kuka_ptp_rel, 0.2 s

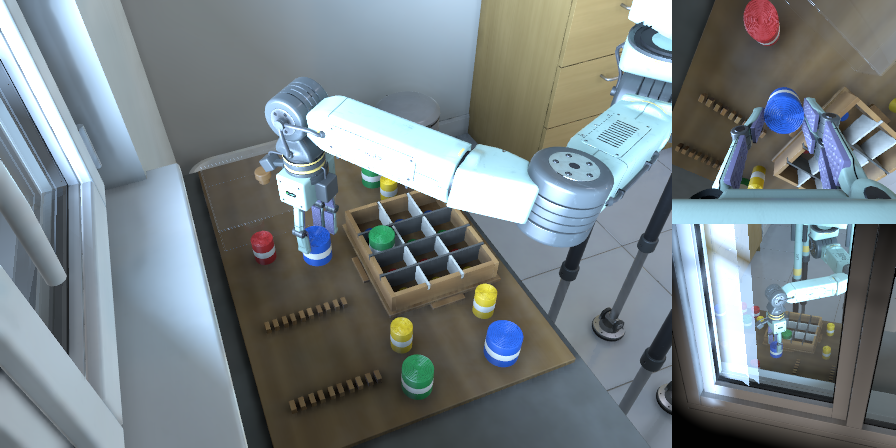R joints -33 98 85 86 82 95 1, 782 -106 107, 0 0 -100, -82 -57 0, 48. Torso joints 618. Base. Camera 950 540 781, -22 -68 -70, -93 37 -7

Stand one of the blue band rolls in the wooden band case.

PTP_REL {A1 -0.69, A2 1.16, A3 -3.07, A4 2.36, A5 -1.33, A6 2.54, A7 -0.98}
GRIP(39.8)
SET_torso({t1 1.0})
